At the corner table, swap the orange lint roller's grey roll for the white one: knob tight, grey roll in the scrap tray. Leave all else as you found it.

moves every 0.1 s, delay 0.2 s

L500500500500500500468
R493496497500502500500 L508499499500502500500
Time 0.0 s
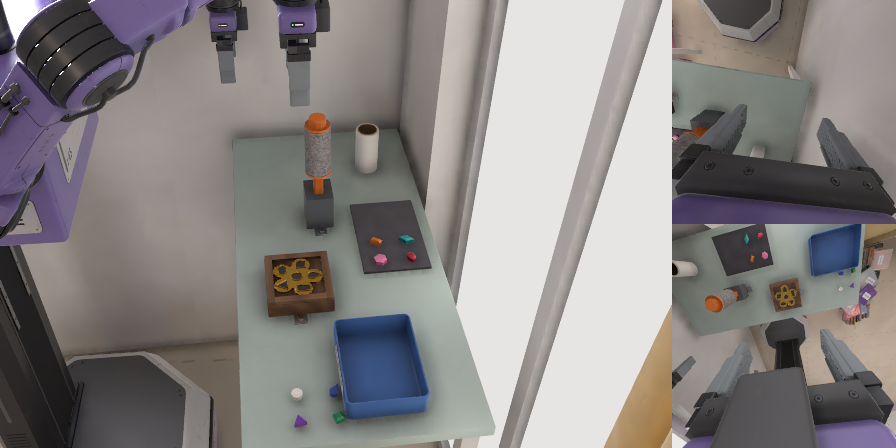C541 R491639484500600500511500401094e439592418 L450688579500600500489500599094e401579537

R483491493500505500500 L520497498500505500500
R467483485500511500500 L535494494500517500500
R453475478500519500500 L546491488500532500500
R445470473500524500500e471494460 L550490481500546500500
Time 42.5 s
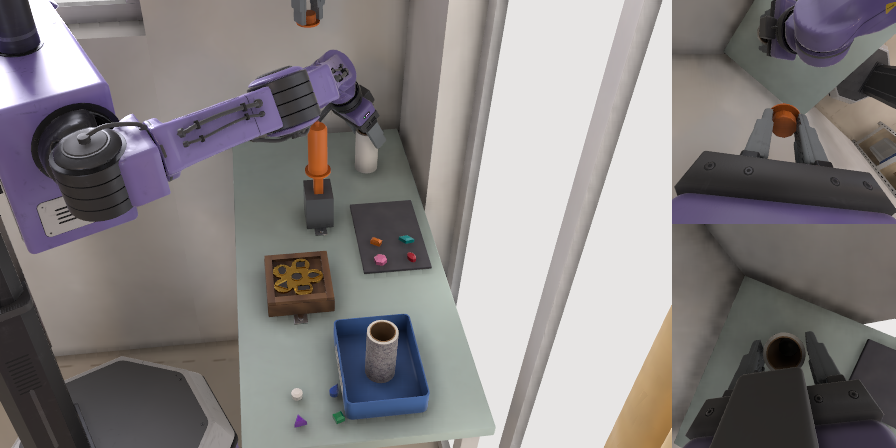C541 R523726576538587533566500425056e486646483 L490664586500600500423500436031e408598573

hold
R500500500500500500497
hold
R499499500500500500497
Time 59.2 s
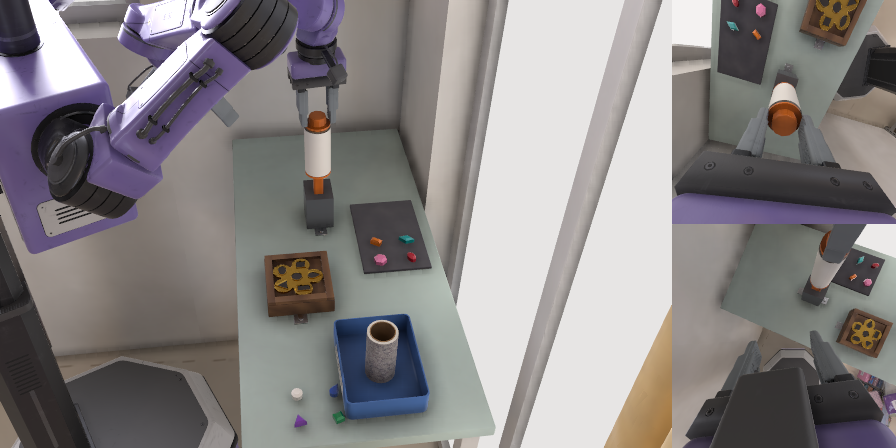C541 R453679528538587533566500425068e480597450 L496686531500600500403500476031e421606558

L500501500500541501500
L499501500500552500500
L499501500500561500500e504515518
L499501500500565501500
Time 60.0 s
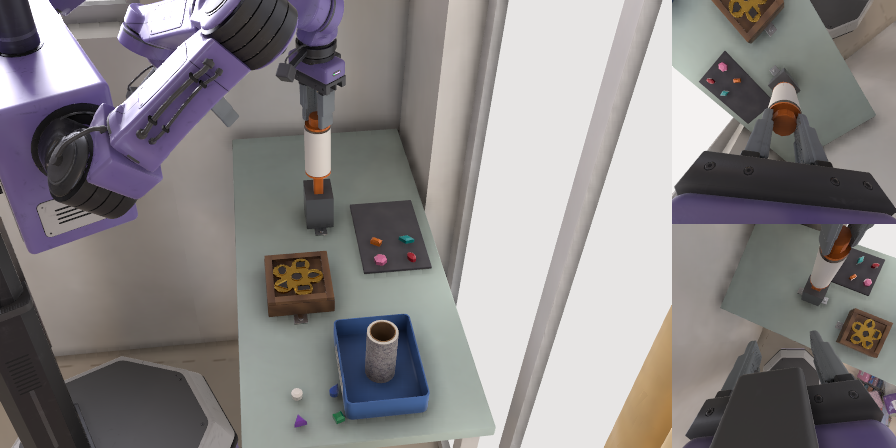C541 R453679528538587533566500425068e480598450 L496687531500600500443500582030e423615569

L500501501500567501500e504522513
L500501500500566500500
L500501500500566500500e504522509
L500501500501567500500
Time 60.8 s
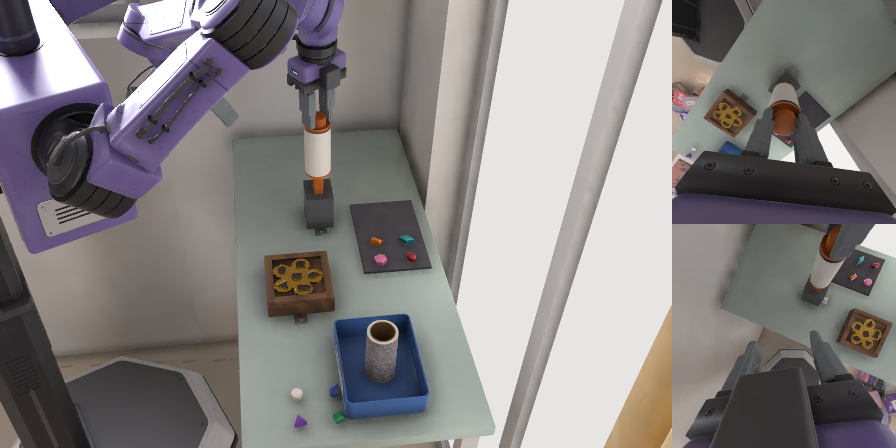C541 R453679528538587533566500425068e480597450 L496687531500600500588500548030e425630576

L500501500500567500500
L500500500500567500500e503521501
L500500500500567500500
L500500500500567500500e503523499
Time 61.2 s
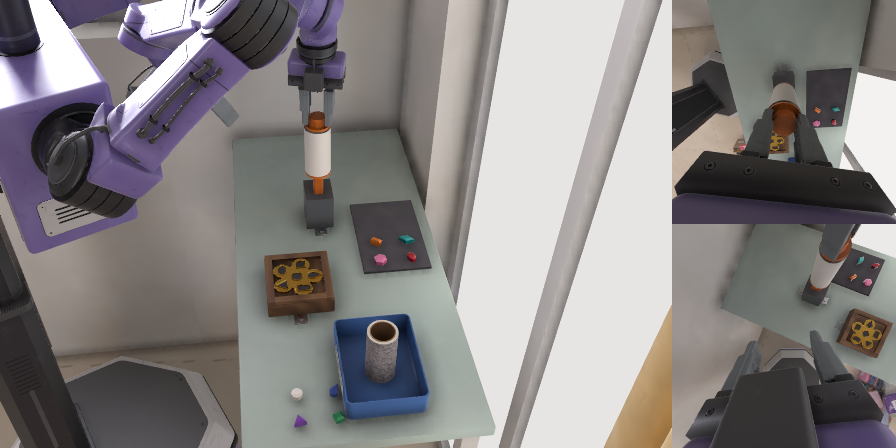C541 R453679528538587533566500425068e480597450 L496687532500600500594501467030e426638577

L500500500500567500500
L500500499500566500500e502522498
L500500499500566500500
L500500499500566500500e502522495
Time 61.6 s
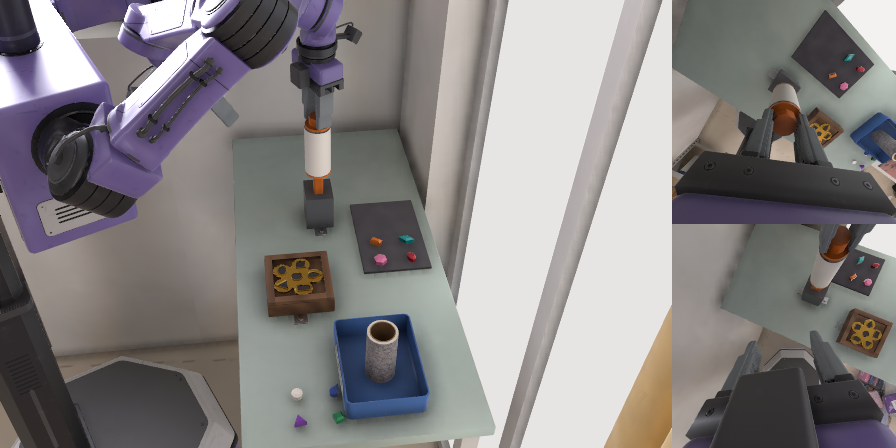C541 R453679528538587533566500425068e480597450 L496687532500600500539501408030e427646577

L500500500500567501500
L500500500500567501500e501523492
L500500500499567501500
L499500500499567500500e502521491
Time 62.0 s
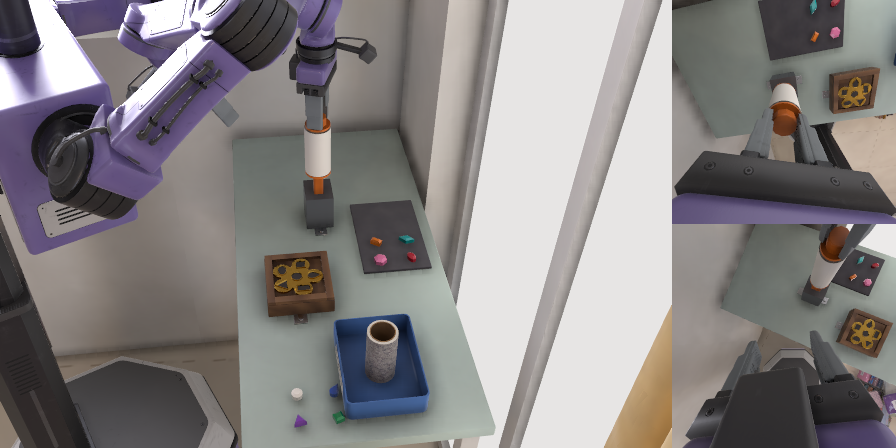C541 R453679528538587533566500424068e480597450 L496687531500600501458501409030e428653575

L499500500500565500500
L499500499500555500500e501517491
L500500500500541501500
L500500500500523501500
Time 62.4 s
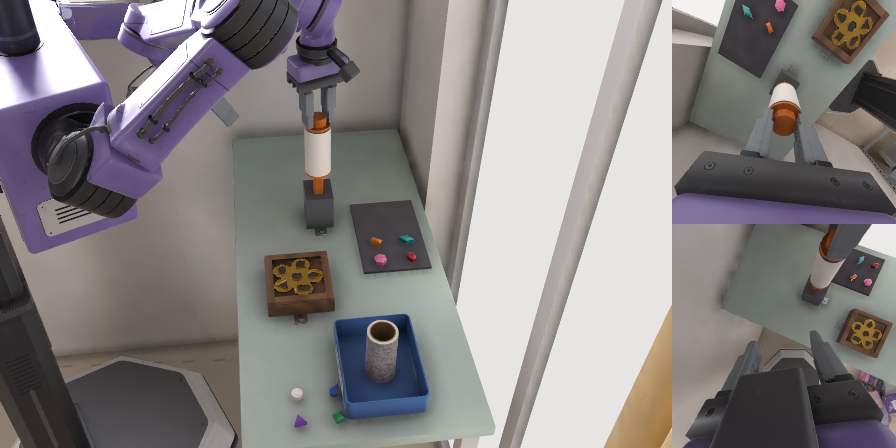C541 R453679528538587533566500425068e480597450 L496687531500600500405500469030e428660572

L500500500500510501500
hold
hold
L499500500500500500500
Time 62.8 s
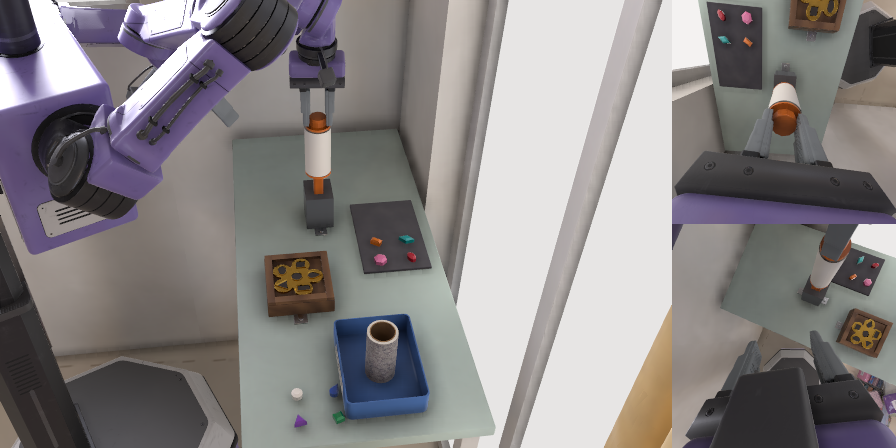C541 R453679528538587533566500424068e480598450 L496687531500600500400500497030e428662571

hold
hold
L500500500500492501512
L500500500500482501500
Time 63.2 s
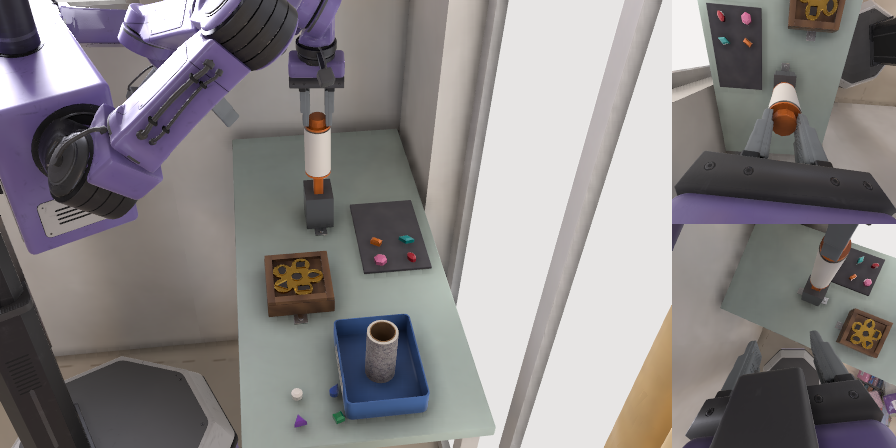C541 R453679528538587533566500424068e480598450 L496687531500600500400500497030e428662571

L500500500500469500500e500492504
L500500500500459500500
L500500500500448500500e498487508
L500500500500440500500
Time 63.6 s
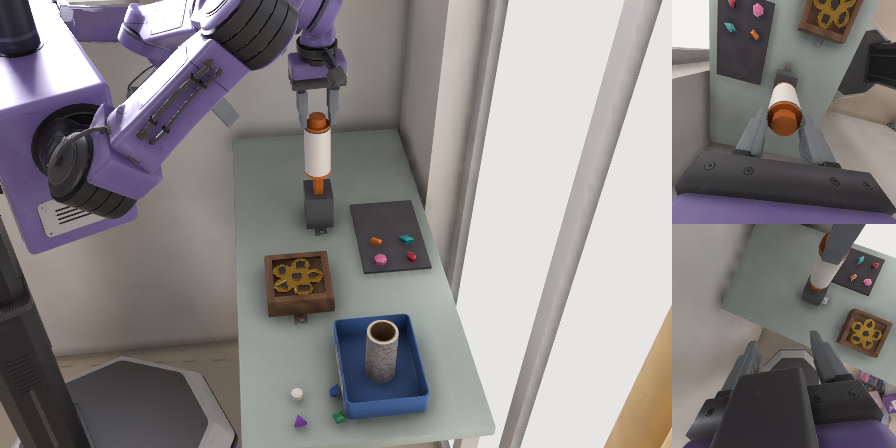C541 R453679528538587533566500425068e480597450 L496687531500600500406500465042e428659572

L500500500500435500500e499482508
L500499500500433499500
L500499500500433499500e498482507
L500499500500433499500
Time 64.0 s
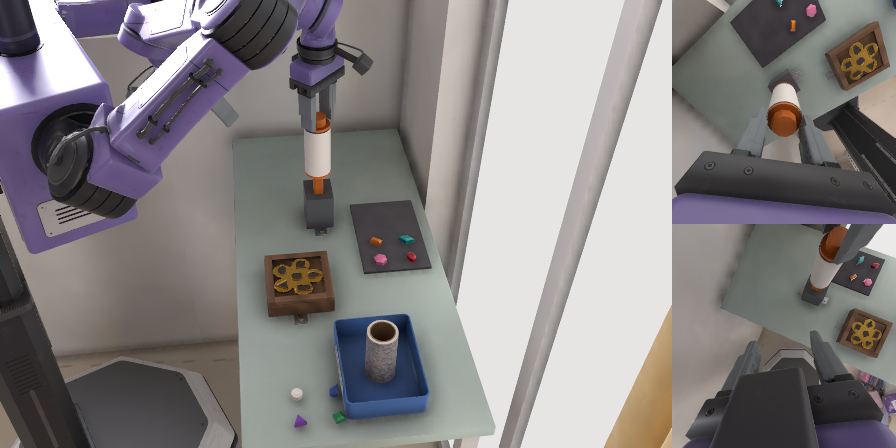C541 R453679528538587533566500425068e480597450 L496687531500600500458500409042e428652575

L499500500500434500500e498481504
L499500500500434500500
L500500500500433500500e498480502
L500499500500433500500
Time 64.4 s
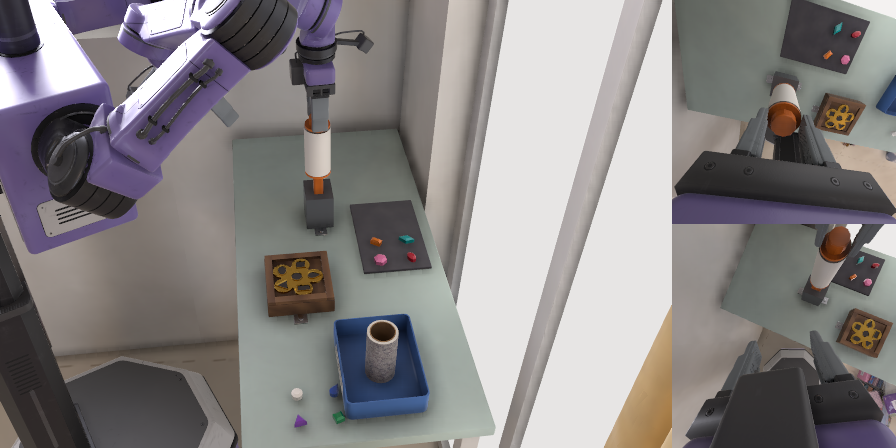C541 R453680528538587533566500425068e480598449 L496687531500600501539501408042e427645577

L500500500500433500500e498480500
L500500501500434500500
L500500500500434500500e497481499
L500499500500434499500
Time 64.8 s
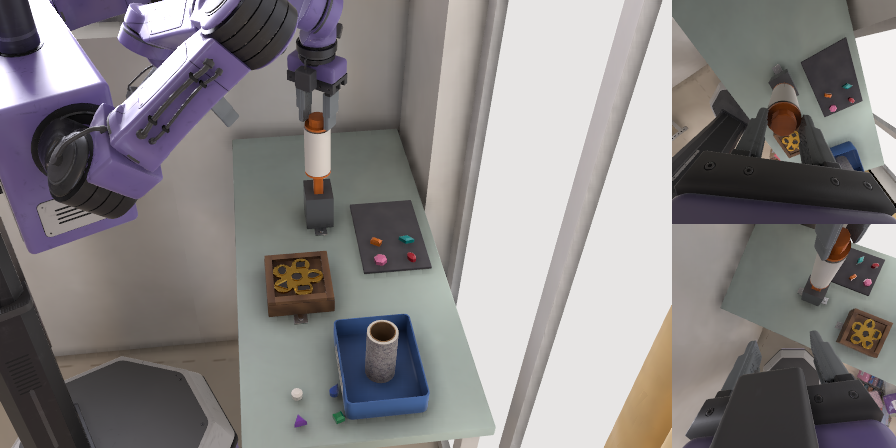C541 R453679528538587533566500424068e480597450 L496687531500600500595500467042e426637577

L500499499500433499500e497480497
L500499500500433500500
L500500500500433500500e497481494
L500500500500434500500
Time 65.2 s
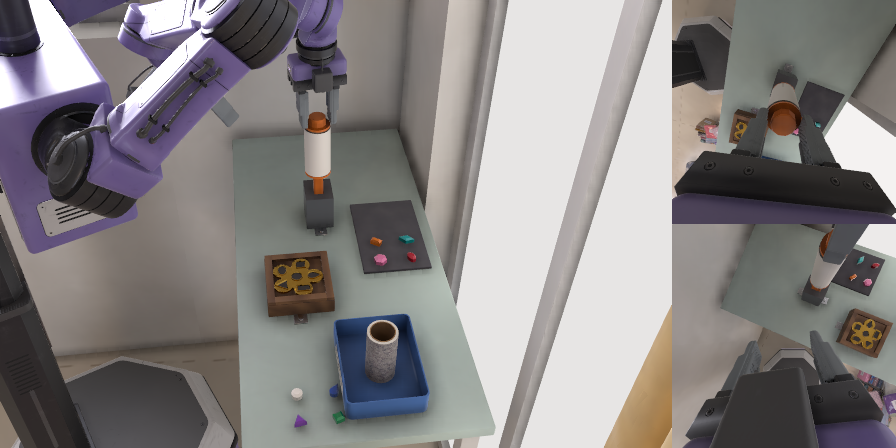C541 R453679528538587533566500425068e480597450 L496687531500600500588500548042e425629576

L500500500500434500500e497481492
L499499500500434500500
L500499500500433500500e496481490
L500499500500433499500
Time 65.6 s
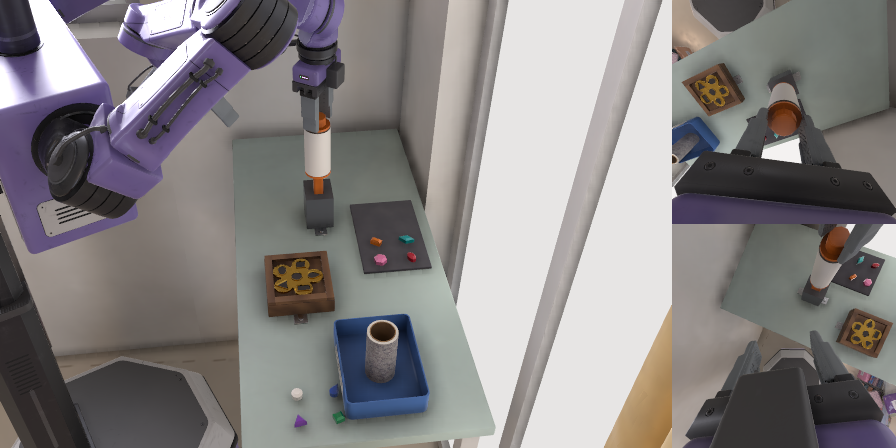C541 R453679528538587533566500424068e480597450 L496687531500600500523500597042e424622573

L500500500500433499500e496482488
L500500500500434500500
L500500500500434500500
L500499500500434500500e496482483
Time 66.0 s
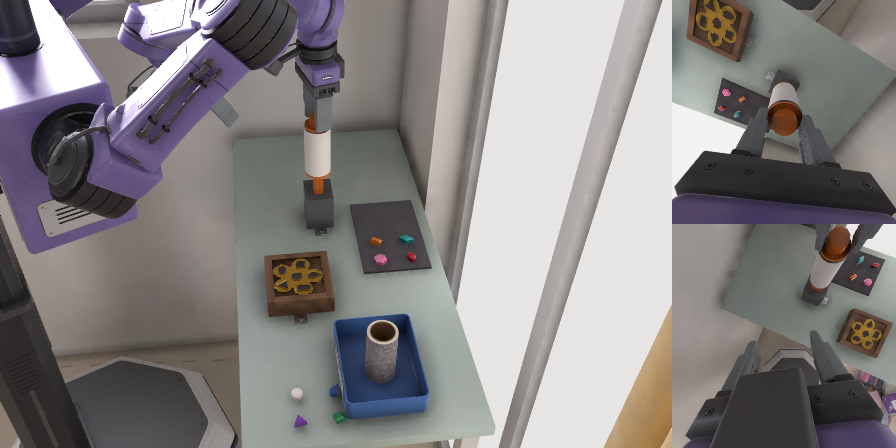C541 R453679528538587533566500424068e480598450 L496687531500600501443500582042e423615568

L500499500500433499500
L499500500500435499500e497486484
L500500500500447500500
L500500500500462500500
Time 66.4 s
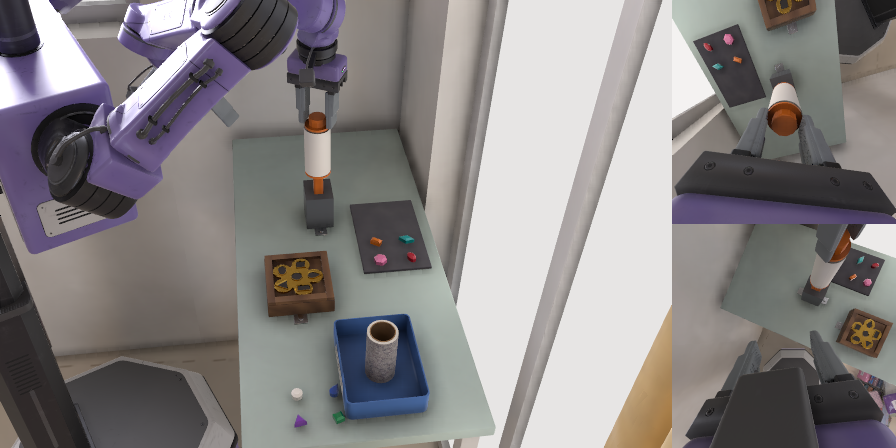C541 R453679528538587533566500424068e480597450 L496687531500600501401500513042e422608561

L500499500500479500500
hold
hold
hold
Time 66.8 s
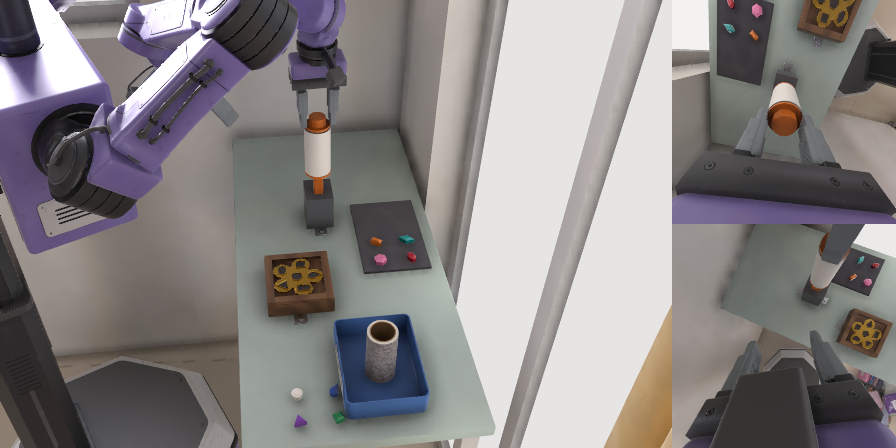C541 R453679528538587533566500424068e480597450 L496687531500600500402500478042e421606558

L500500500500500500460
L500500500500500500460
L500500500500500500470
hold
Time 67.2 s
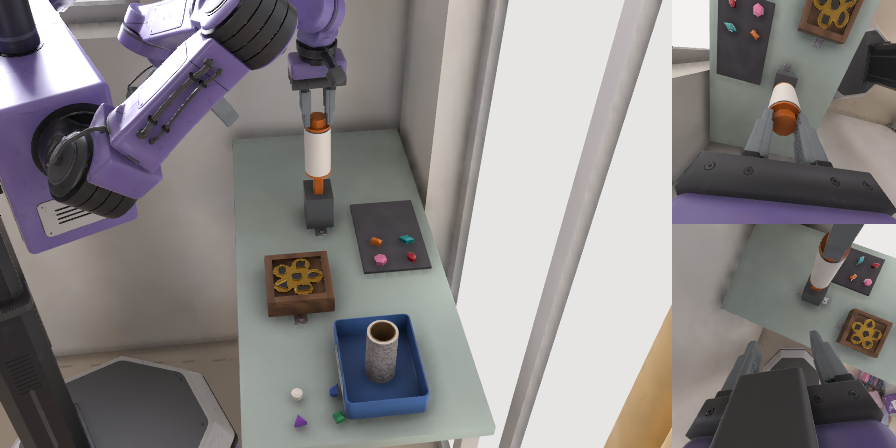C541 R453679528538587533566500425068e480597450 L496687531500600500402500478030e421606558

L500500500500502500500
L500500500500509500500
L500500500500518500500
L500500500500530500500
L500500500500541500500e503510515
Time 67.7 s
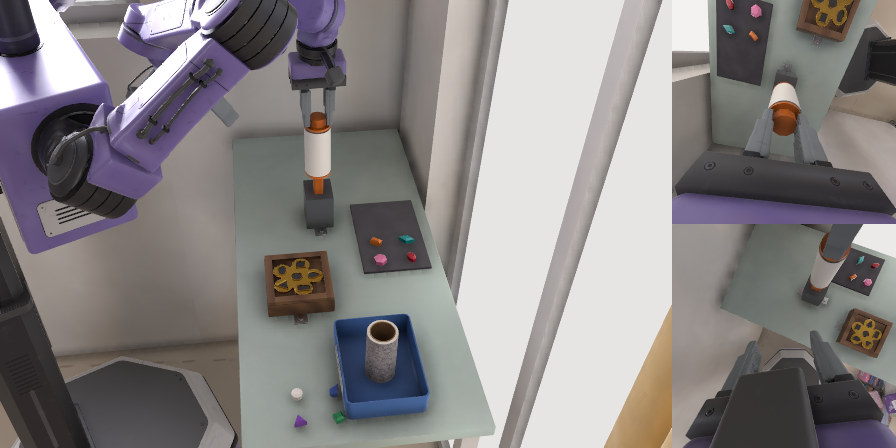C541 R453679528538587533566500425068e480597450 L496687531500600500401500488030e421607559

L500500500500552500500
L500500500499560500500
L500500500499564501500e504519519
L500500500499566501500
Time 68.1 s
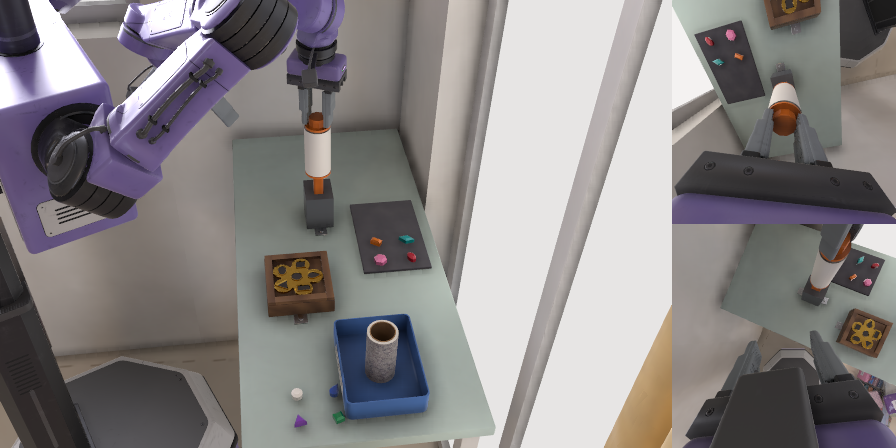C541 R453679528538587533566500425068e480597450 L496687531500600501411500546030e422610564

L500501500500567501500e505522517
L500500500500567500500
L499500500500566500500e504521514
L500500500500566501500
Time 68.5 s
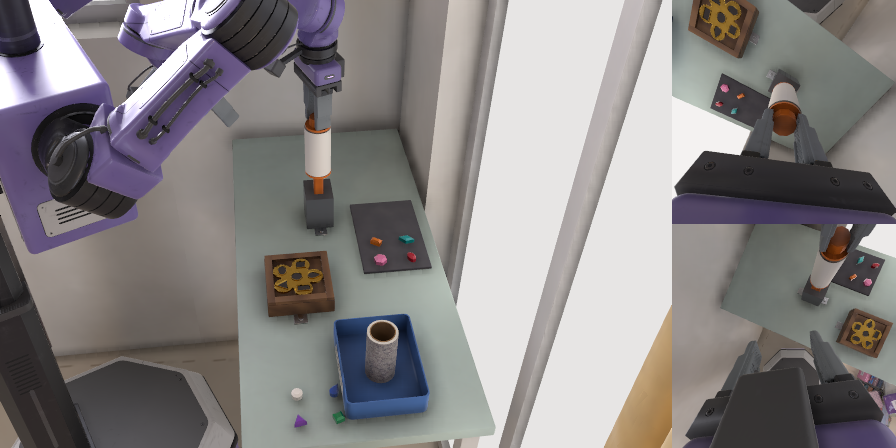C541 R453679528538586533566500424068e480597450 L496687531500600501474500597030e424618571

L500500500500567501500e504522510
L500500500500567501500
L499500500500567500500e503523510
L499500500500566500500
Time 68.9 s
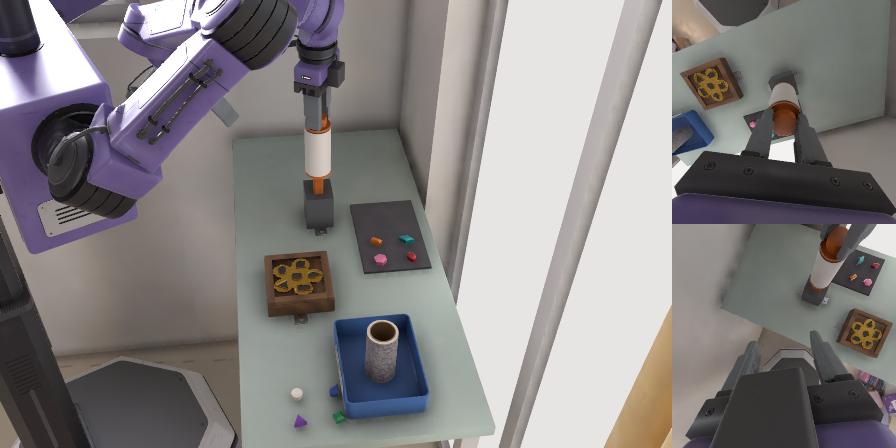C541 R453679528538587533566500424068e480597450 L496687531500600500554500584030e425625575

L499500500500566500500e504524506
L500500500500566501500
L500500500500567501500
L500500500500567500500e503521502
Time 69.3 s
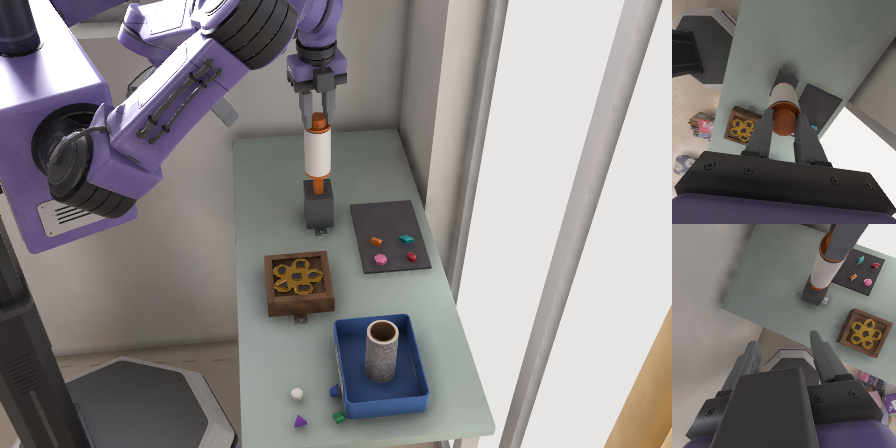C541 R453679528538587533566500424068e480597450 L496687531500600500599500517030e426633577

L499500500500567500500
L499500500500567500500e503522500
L500500500500567501500
L500500500500567501500e503523497
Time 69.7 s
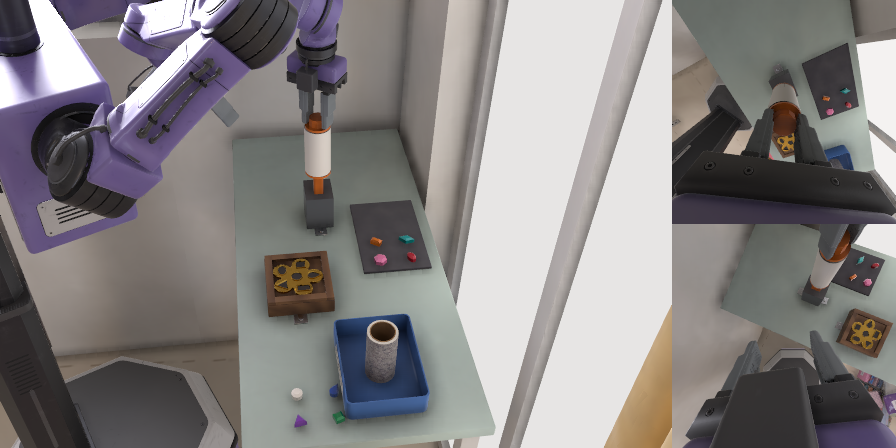C541 R453679528538587533566500425068e480597450 L496687531500600500578500438030e426640578

L500500500500566500500
L499500500500565500500e502523496
L499500500500559500500
L500500500500551500500
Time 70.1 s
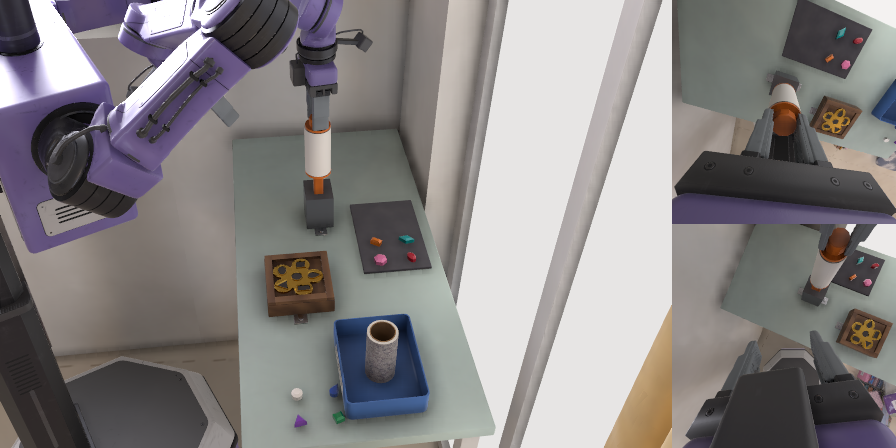C541 R453679528538586533566500425068e480597450 L496687531500600500507500400030e427648577

L500500500500542500500e502514495
L500500500500536500500
L500500500500531500500
L500500500500529500500
